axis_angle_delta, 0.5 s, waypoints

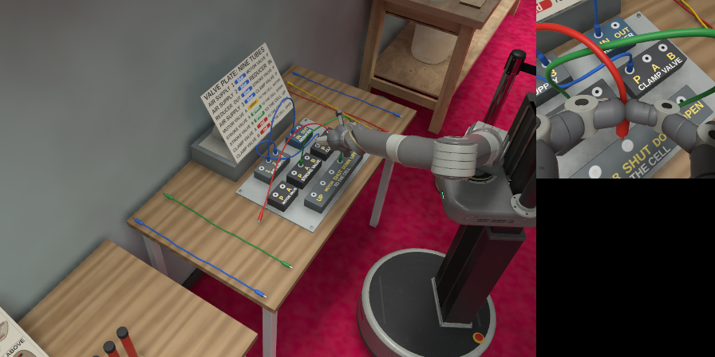R 513 -209 1057, 26 -71 -65, -94 -34 0, 0, tips 0 -12 159, 30 95 176, 0 8 162, -30 95 176. Base. Camera 675 1178 2344, 3 -67 -74, -100 -5 0

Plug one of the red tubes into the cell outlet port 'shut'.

position: -0.4 -2.5 -9.8; rotation: -0.01 -0.84 0.54 0.3; thumb: 0.0 1.8 -1.3; index: 0.0 0.0 0.0; middle: 0.0 -3.0 -2.3; ring: 0.0 0.1 0.0
base: 0.0 0.0 0.0
